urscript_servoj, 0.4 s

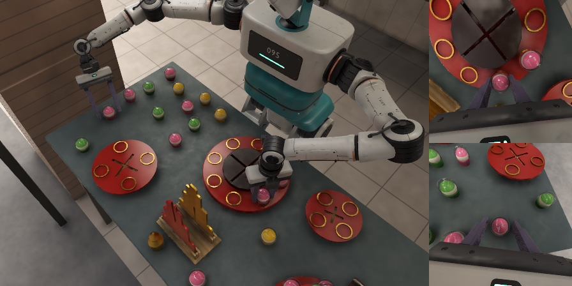R joints 86 62 -104 49 -43 76 -95, 534 -458 816, 18 54 -82, 95 -32 0, 70. L joints 113 46 -124 113 -81 68 -62, 418 215 831, 0 0 -100, -84 55 0, 49. Torso joints 294. Base. Camera 914 458 1832, -44 -40 -80, -68 73 0
servoj([1.4965, 1.0893, -1.8207, 0.8578, -0.7555, 1.3177, -1.6648]) # right
rq_move(116) # right
servoj([1.9710, 0.7960, -2.1615, 1.9752, -1.4212, 1.1948, -1.0817]) # left
rq_move(158) # left
set_torso([0.294])
set_base([0.000, 0.000, 0.0000])

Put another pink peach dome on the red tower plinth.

servoj([1.4833, 1.0804, -1.8233, 0.8466, -0.7539, 1.3114, -1.6721]) # right
rq_move(164) # right
servoj([1.9538, 0.8018, -2.1451, 1.9727, -1.4326, 1.2041, -1.0804]) # left
rq_move(128) # left
